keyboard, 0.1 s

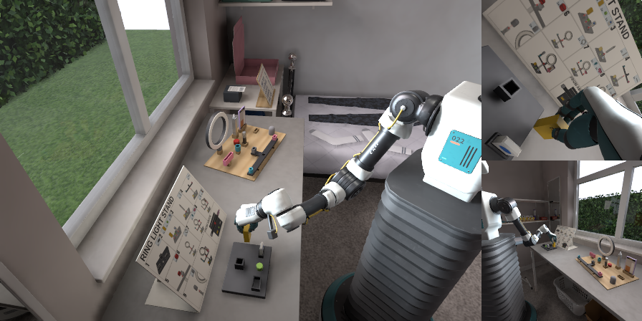R -16 902 716, 0 97 26, -100 -2 7, 13, tips 15 35 126, 21 65 128, 2 63 130, -10 40 66, -21 39 59. Base. Camera 1002, -3 63 78, 100 4 0

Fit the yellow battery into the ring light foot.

> s2 x13
